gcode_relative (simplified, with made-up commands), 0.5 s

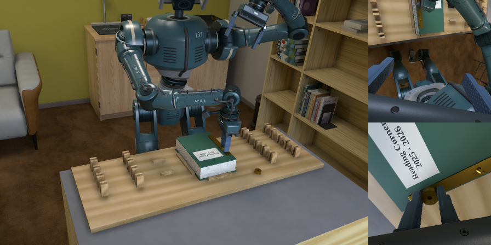R 485 57 919, 0 0 -100, -99 14 0, 24. L 293 166 1268, 11 -41 -90, -21 -90 38, 110. Base. Camera 1456 -485 1609, -82 31 -48, 32 94 6

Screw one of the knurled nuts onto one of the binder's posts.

T1 G91 G1 X0.0 Y0.0 Z0.0 A0.1 B0.0 C-0.3 S39.4
